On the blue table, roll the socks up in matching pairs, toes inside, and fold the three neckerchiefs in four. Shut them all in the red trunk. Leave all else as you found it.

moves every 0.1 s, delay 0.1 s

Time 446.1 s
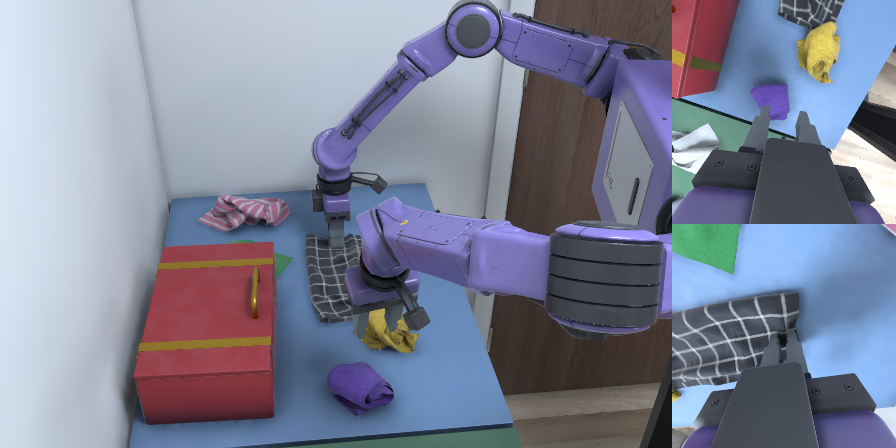C535 R498723554500600500490500599012e558609554 L512689454493597525596499528039e557602376

hold
R501502497
hold
hold
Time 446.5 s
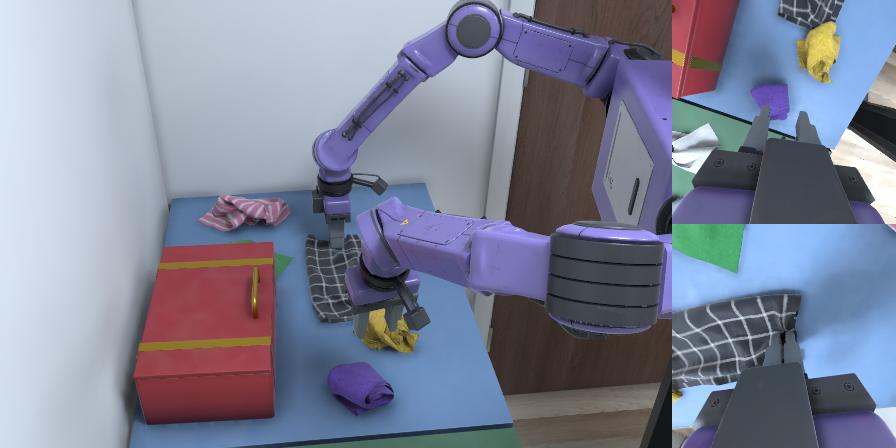C535 R498722553500600500490500599007e558609553 L512689454493597525596499528039e557602376

hold
hold
R500502500499500500495
hold
hold
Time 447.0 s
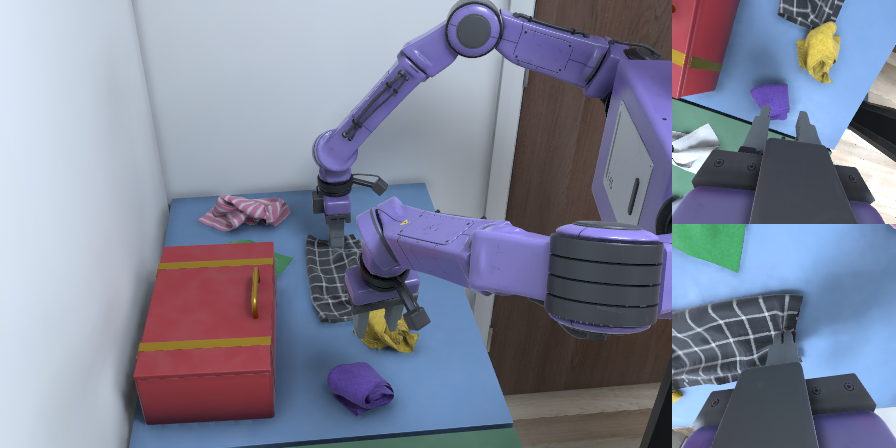C535 R498722553500600500490500599001e558609553 L512689454493597525596499528039e557602376

hold
R500502500500500499500
hold
hold
hold
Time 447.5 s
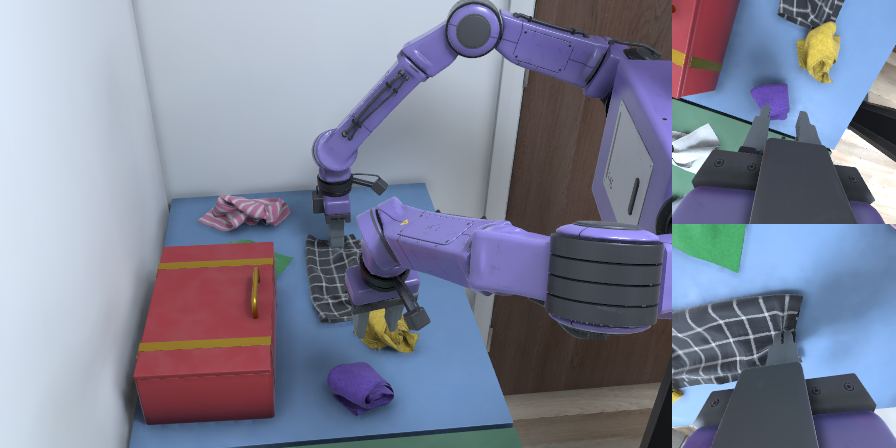C535 R498722553500600500490500599001e558609553 L512689454493597525596499528039e557602376

hold
R501495498500500500500
R501488495501500500500
R501481493
R500478493502500500500
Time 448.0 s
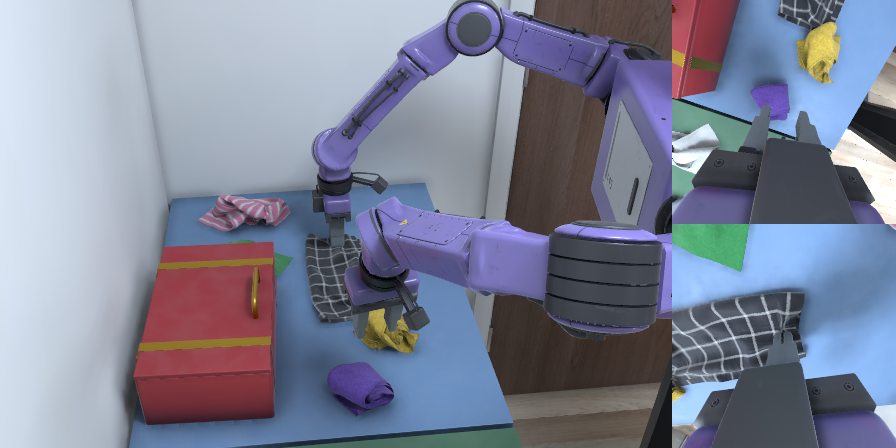C535 R498720552500600500490500599001e558606552 L512689454493597525596499528039e557602376

R501483495501500500500
hold
R500497499
hold
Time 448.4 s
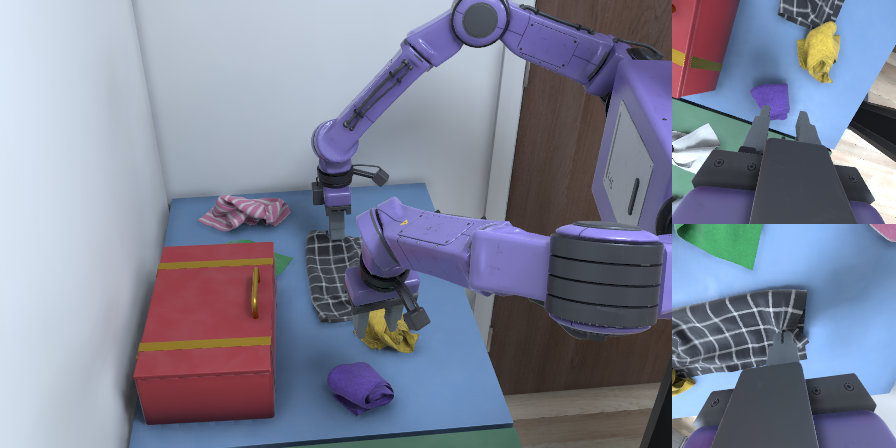C535 R498716550500600501490499599001e559603551 L512689454493597525596499528039e557602376

hold
hold
R502504500502500500500
R504509500504500501500
R505513500505500501500
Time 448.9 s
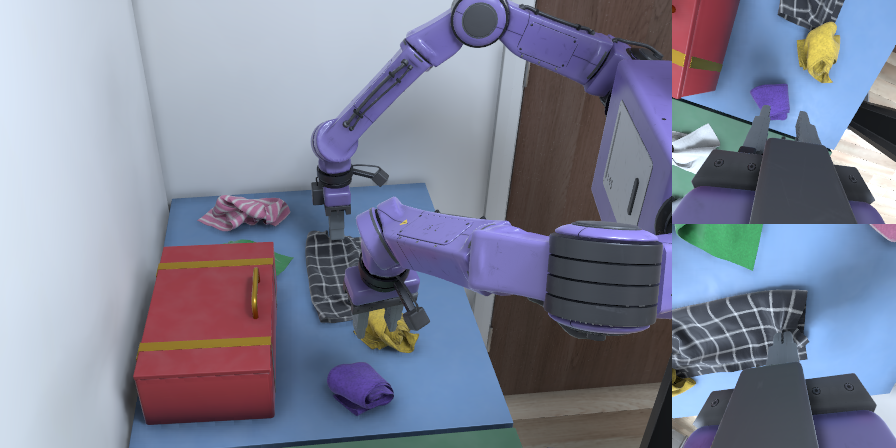C535 R498716550500600502490498599001e559603550 L512689454493597525596499528039e557602376

R506514500506500501500
R506513500506500501500
R506513500506500501500
R504509502505500501500
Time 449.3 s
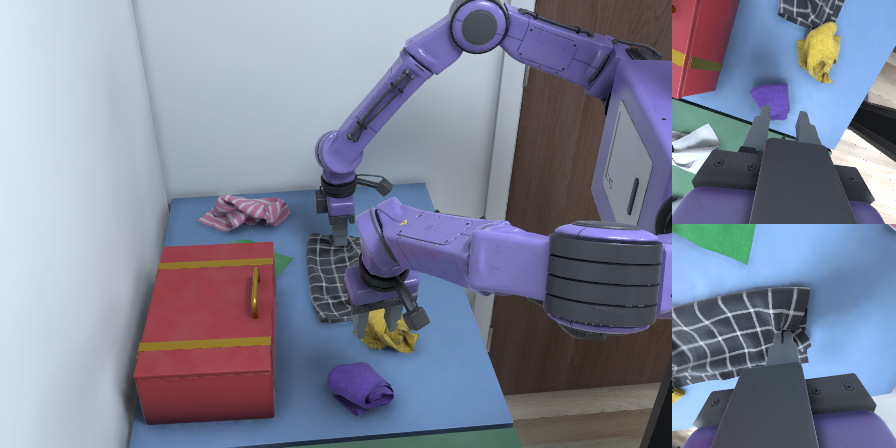C535 R500721550499600508490492599001e558604545 L512689454493597525596499528039e557602376

R502505506504500500512
R500501508
R499499510501500500525
R499499510
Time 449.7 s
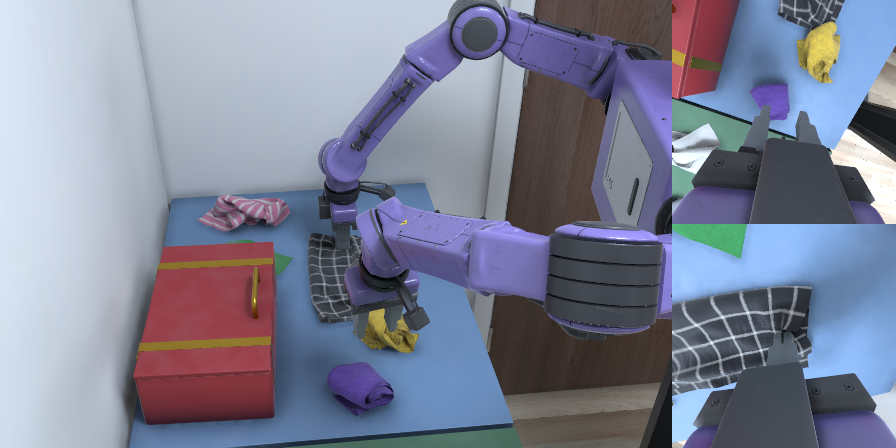C535 R501722552499599512490488599001e558605544 L512689454493597525596499528039e557602376

R499499510501500500538
R499499510
R500500509500500500513
R499501507495500499500
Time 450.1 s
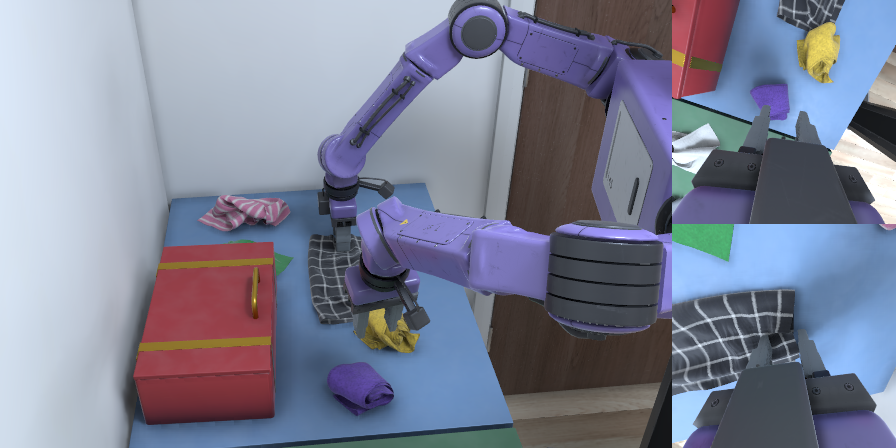C535 R500721555499599513490487599051e558605546 L512689454493597525596499528039e557602376

R500504504490500499500
R500505502486500499500
R500505501486500499500
R500504501489500499500
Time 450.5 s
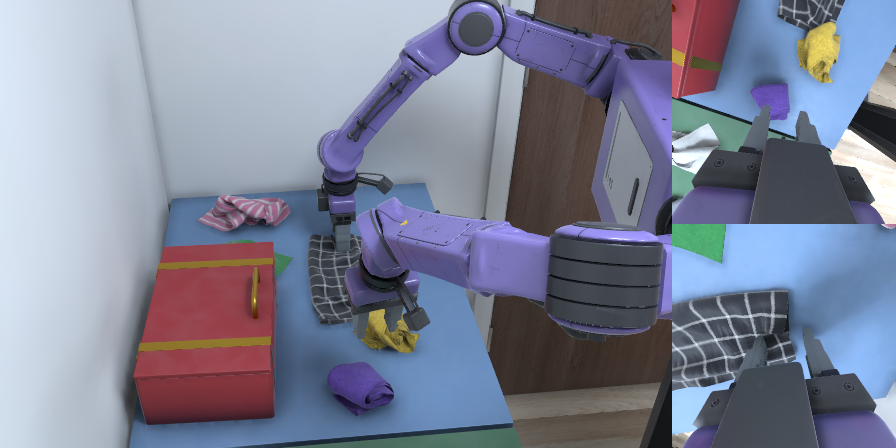C535 R500722556500600503490497599052e559607555 L512689454493597525596499528039e557602376

hold
hold
hold
hold
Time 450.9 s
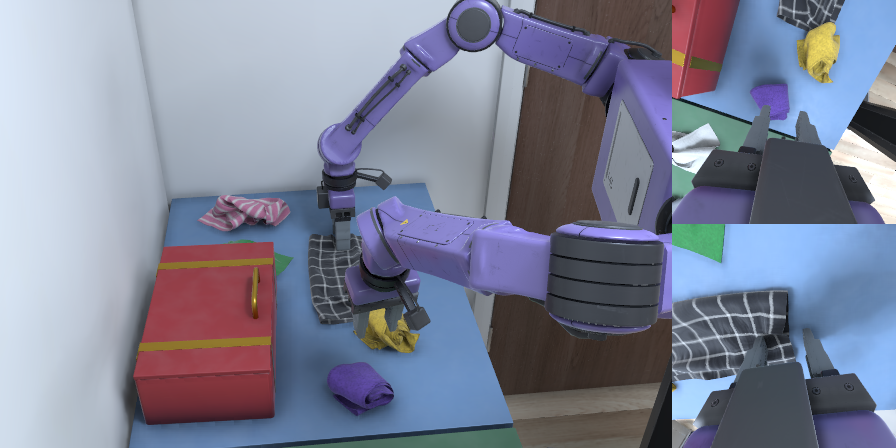C535 R500723556501600495490505599052e559608558 L512689454493597525596500528039e557602376

hold
R500502499500500500494
R500502497
R500501496499500500494
R500501494
